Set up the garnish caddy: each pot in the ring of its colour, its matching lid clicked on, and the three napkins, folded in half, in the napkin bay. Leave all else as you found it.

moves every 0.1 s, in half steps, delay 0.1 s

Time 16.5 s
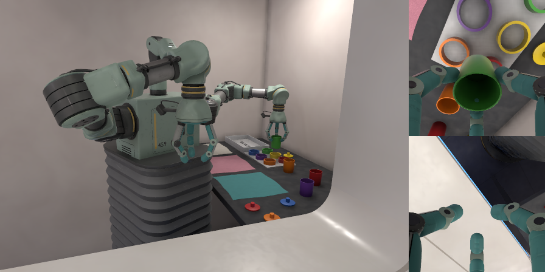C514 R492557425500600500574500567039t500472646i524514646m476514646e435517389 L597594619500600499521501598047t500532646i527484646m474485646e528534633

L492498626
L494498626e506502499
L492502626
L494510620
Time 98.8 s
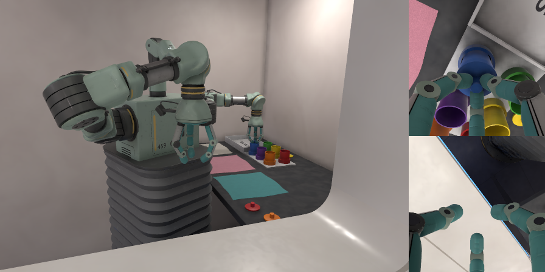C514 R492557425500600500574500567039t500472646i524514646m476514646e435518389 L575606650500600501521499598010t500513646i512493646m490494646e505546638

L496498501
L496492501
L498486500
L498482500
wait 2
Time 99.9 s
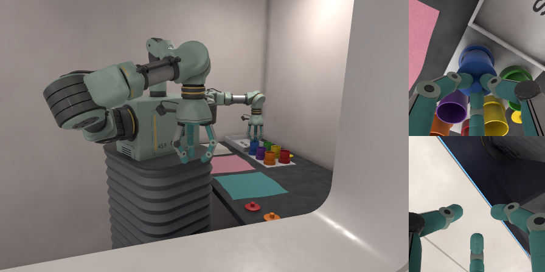C514 R492557425500600500574500567039t500472646i524514646m476514646e435518389 L575604650500600500521500598010t500513646i512493646m490494646e505544638

L496508501
L496508501
hold
hold
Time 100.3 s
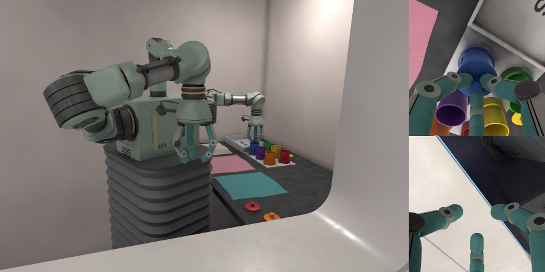C514 R492557425500600500574500567039t500472646i524514646m476514646e435518389 L575606650500600500521500598010t500513646i512493646m490494646e505545638

hold
L498498498
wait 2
Lt500493497i491506495m508505495
Lt500499500i499500500m501500500
Lt500502500i501499500m499499500
Lt500503500i502499500m498499500
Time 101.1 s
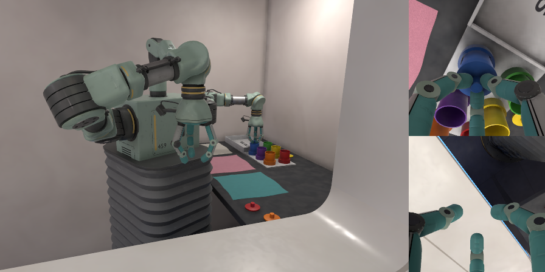C514 R492557425500600500574500567039t500472646i524514646m476514646e435518389 L575606650500600501521499598012t500514647i513492647m488494647e505545638

Lt500504499i503498499m497498499
Lt500508500i507496500m492495500
Lt500508500i508496500
Li505497501
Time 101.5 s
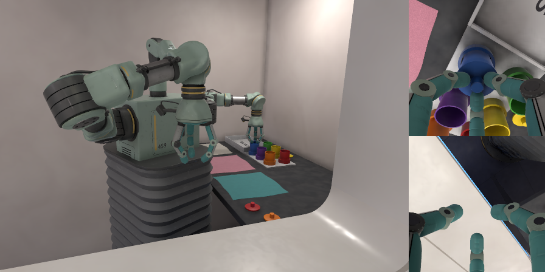C514 R492557425500600500574500567039t500472646i524514646m476514646e435518389 L575606650500600500521500598022t500520646i517490646m484491646e505545638

Li504498500
Li501499500m498499500
Lt500499500
Lt500501500i501500500
Lt500497499i496502499m504502499
Lt500494498i492505497m509505497
Lt500490496i488507494m513507494
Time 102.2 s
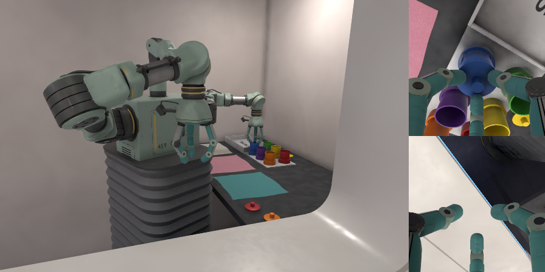C514 R492557425500600500574500567039t500472646i524514646m476514646e435518389 L575606650500600500521500598029t500523646i519489646m481489646e505545638

Lt500501501i502499501m497498501
L498494500m493496503
L496482501t500507503i508495504m490495504
L498468498t500503501i504498502m496498502
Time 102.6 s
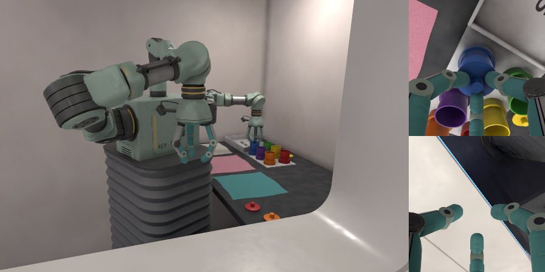C514 R492557425500600500574500567039t500472646i524514646m476514646e435518389 L575606650500600500521500598026t500521646i518490646m482490646e505545638

L499450490
L500440476500502500500
L505452441500504500500e506484499
L511470407500506500500i499500500e506496499
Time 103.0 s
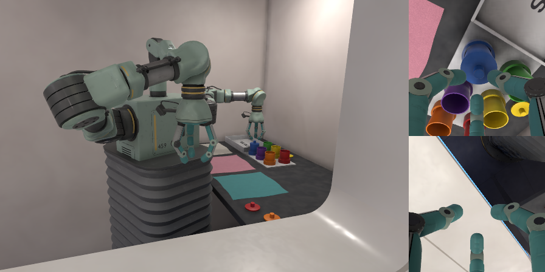C514 R492557425500600500574500567039t500472646i524514646m476514646e435518389 L575599647500600501522499598031t500523647i521488647m480488647e505541638

L515488385498508498500e516510500
L516496374498510500500e526512498
L516498372498510500500e534518499
L516500372500510500500
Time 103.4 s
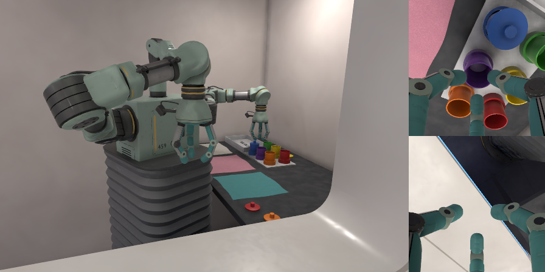C514 R492557425500600500574500567039t500472646i524514646m476514646e435518389 L578597629500600500527500596030t500523647i520488647m480488647e507541638

L516498372500508500500
L516500372498508500500
L513500371498510500500
L516498372498510498500e580518482
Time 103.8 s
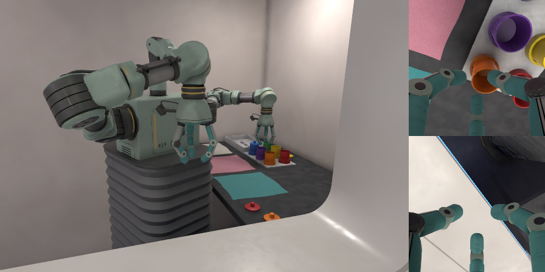C514 R492557425500600500574500567039t500472646i524514646m476514646e435517389 L580597608500600500531500595030t500523647i520488647m480488647e515543637

L516498372500510498500e590518477
L516498372500510500500e599522471
L516498372498510500500e604516462
L516500372498510500500
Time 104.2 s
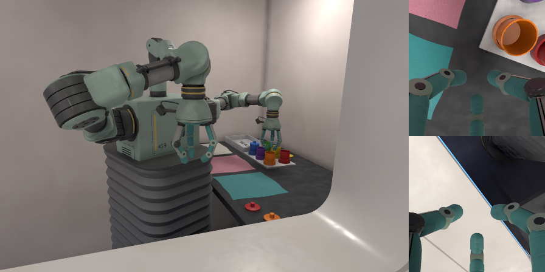C514 R492557425500600500574500567039t500472646i524514646m476514646e435518389 L583597586500600501537499593030t500523647i520488647m480488647e529546634

L516500372498508500500
L513498371500508500500
L513498371500508500500
L511498371500510500500
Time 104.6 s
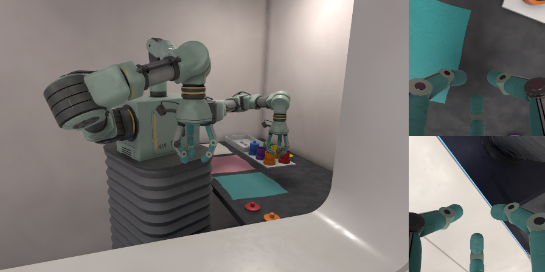C514 R492557425500600500574500567039t500472646i524514646m476514646e435518389 L586598565500600500541500591030t500523647i520488647m480488647e547548625

L505500372498512500500
L495502371498512498500
L483504373498514498500
L471506375498514500500
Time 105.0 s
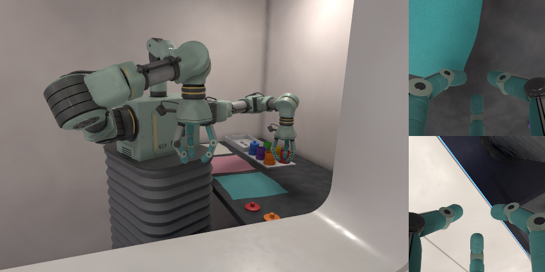C514 R492557425500600500574500567039t500472646i524514646m476514646e435518389 L587598543500600500547500588030t500523647i520488647m480488647e564547612

L458508379500514500500
L446510383500516500500e569498395
L435512390500518500500e563496396
L424514396498518500500
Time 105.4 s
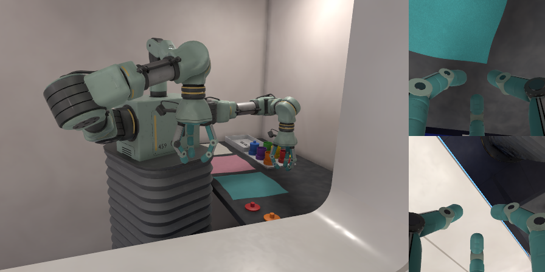C514 R492557425500600500574500567039t500472646i524514646m476514646e435517389 L581600523500600500554500584030t500523647i520488647m480488647e577547595

L415514403498518500500
L408516409498518500500
L402516413500518500500
L401516416500518500500
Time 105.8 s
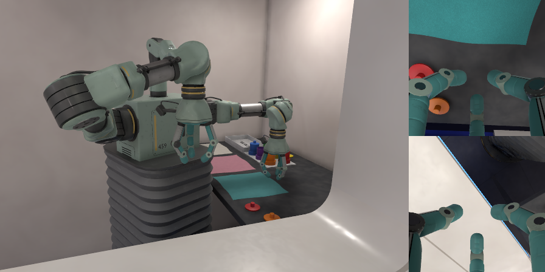C514 R492557425500600500574500567039t500472646i524514646m476514646e435517389 L567603507500600500563500578030t500523647i520488647m480488647e586547577

L401518416500518500500
L403522419498518500500e517518356
L419534433498516500500
L440546452498512500500
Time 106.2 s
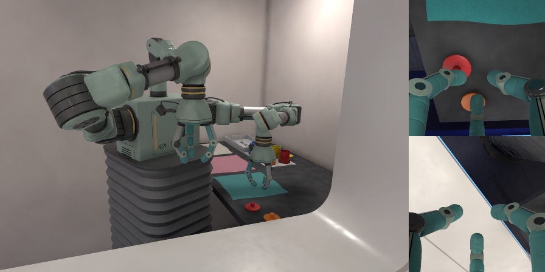C514 R492557425500600500574500567039t500472646i524514646m476514646e435517389 L551607493501600500571500571030t500523647i520488647m480488647e591550553

L464550473
L482546488
L492530497
hold
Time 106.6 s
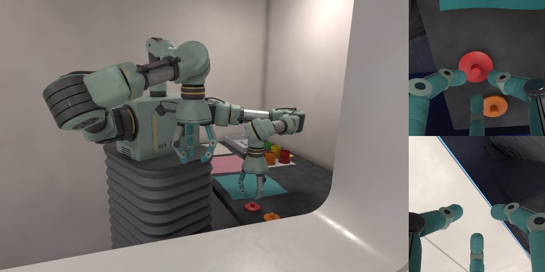C514 R492557425500600500574500567039t500472646i524514646m476514646e435517389 L545615489500600500573500568030t500523647i520488647m480488647e591555542

hold
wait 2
L498500500
L500502500
L498506502
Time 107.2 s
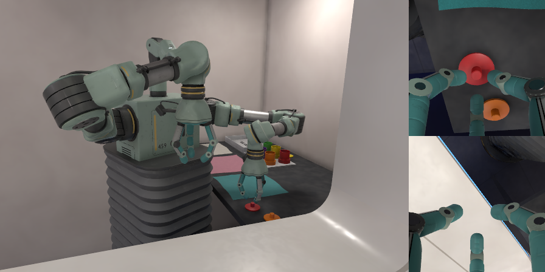C514 R492557425500600500574500567039t500472646i524514646m476514646e435517389 L545616489500600499573500568030t500523647i520488647m480488647e591557541

L498508502
L498510502
L498510502
L498508502
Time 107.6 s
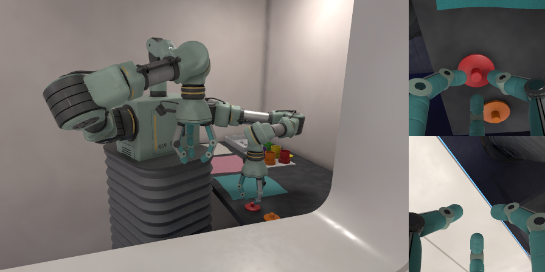C514 R492557425500600500574500567039t500472646i524514646m476514646e435517389 L545618489500600499573500568030t500523647i520488647m480488647e591558542

L498508502
L498508500
L498510500
L498510500
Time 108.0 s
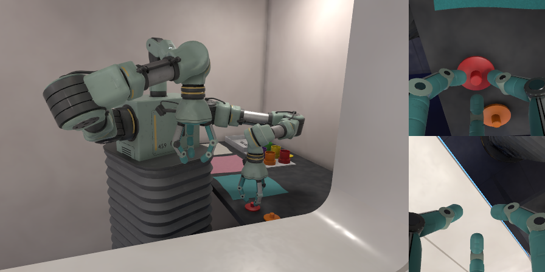C514 R492557425500600500574500567039t500472646i524514646m476514646e435517389 L545619489500600499573500568030t500523647i520488647m480488647e591559542

L496510503
L496508503
L496508503
L498508500
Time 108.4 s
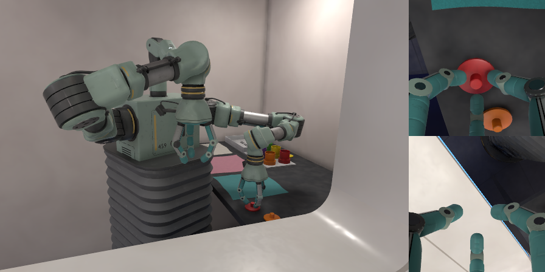C514 R492557425500600500574500567039t500472646i524514646m476514646e435517389 L545622489500600499573500568030t500523647i520488647m480488647e590560542

L498510500
hold
L498504500
L498498500
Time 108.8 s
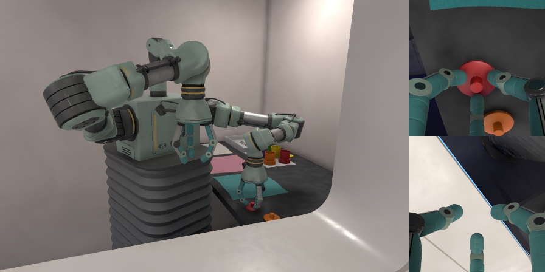C514 R492557425500600500574500567039t500472646i524514646m476514646e435517389 L545623489500600499573500568030t500523647i520489647m480489647e590561542

Lt500499500
Li501500500
Lm501499500
hold
L498498502
Lt500495500i496502500m505503500
hold
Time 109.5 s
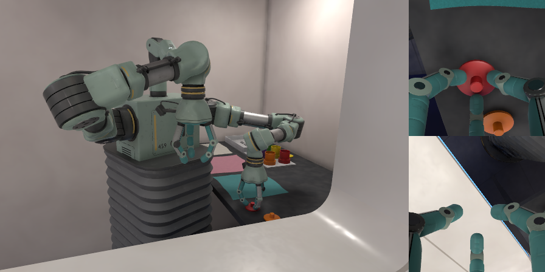C514 R492557425500600500574500567039t500472646i524514646m476514646e435517389 L545623489500600499573500568030t500522647i520489646m481488647e590561542

Lt500495500i496502500
Lt500495500i496502500m505503500
Lt500495500i496502500m505503500
Lt500495500i496502500m505503500
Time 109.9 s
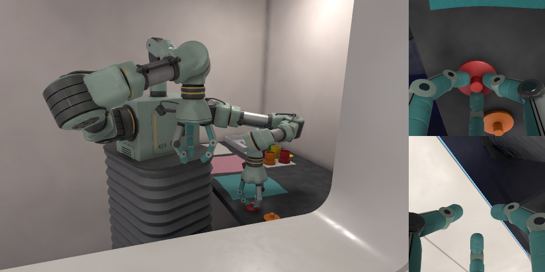C514 R492557425500600500574500567039t500472646i524514646m476514646e435517389 L545623489500600499573500568018t500516647i516491647m486492647e590561542

Lt500499500i496502500m505503500
Li499500500m503502500
Lt500494497i494504496m507504496
Lt500489495i488507493m512507492
Lt500485493i483510490m517510489
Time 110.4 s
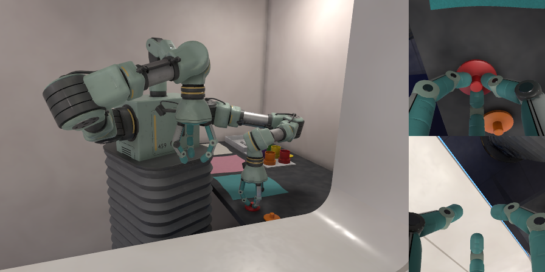C514 R492557425500600500574500567039t500472646i524514646m476514646e435517389 L545623489500600499573500568012t500514647i514492647m489494647e590561542

Lm516509490
Lt500487493m515509490
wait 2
L498484500
L498468500
L500446500
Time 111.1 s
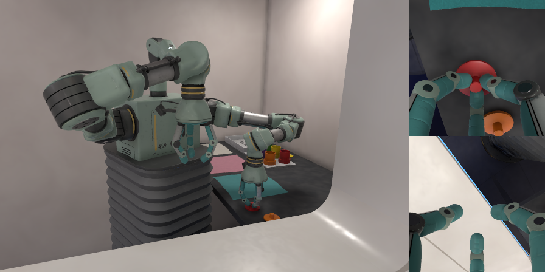C514 R492557425500600500574500567039t500472646i524514646m476514646e435517389 L545623489500600499573500568010t500512646i513492646m490494646e590561542

L503430504
L517416518500496500500
L535412533500492500500
L561426554502488500500
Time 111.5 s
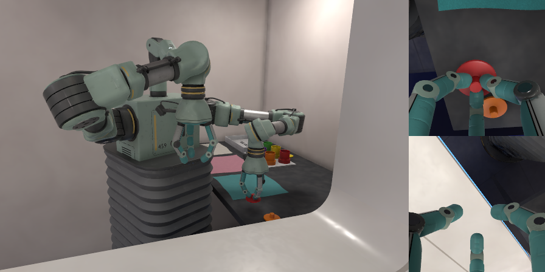C514 R492557425500600500574500567039t500472646i524514646m476514646e435517389 L546613489500600499573500568010t500512646i513492646m490494646e591555543

L577448568502484500500
L588464576500482502500
L591472580500482500500
L591476582500482500500
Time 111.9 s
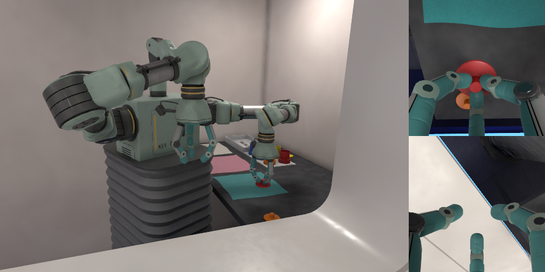C514 R492557425500600500574500567039t500472646i524514646m476514646e435517389 L558603499500600500567500574010t500512646i513492646m490494646e590548561

L589478582502482500500
L586478586502482500500i484511490
L582480591502482500500
L577482596500482498500
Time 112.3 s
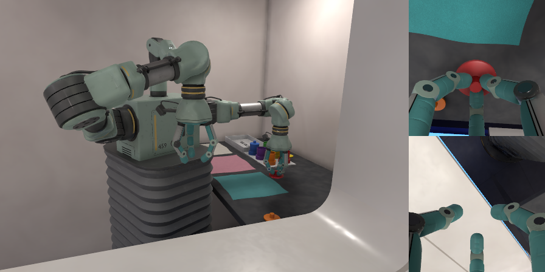C514 R492557425500600500574500567039t500472646i524514646m476514646e435517389 L573599512499600500559500581010t500512646i513492646m490494646e585546581

L569484601500482498500
L562484606500484498500
L557486609502484500500
L549488612502484500500
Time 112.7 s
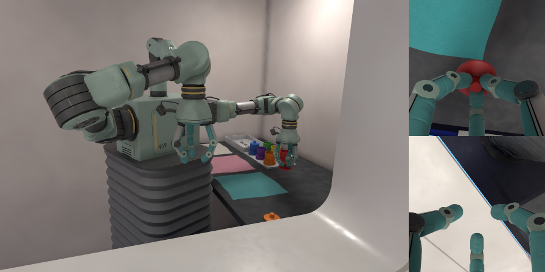C514 R492557425500600500574500567039t500472646i524514646m476514646e435517389 L586597528500600499551501586010t500513646i513492646m490494646e576546598

L543492615502486500500
Re502502500 L536494618502486500500e435510568
L532496621500488498500
L526496621500488498500
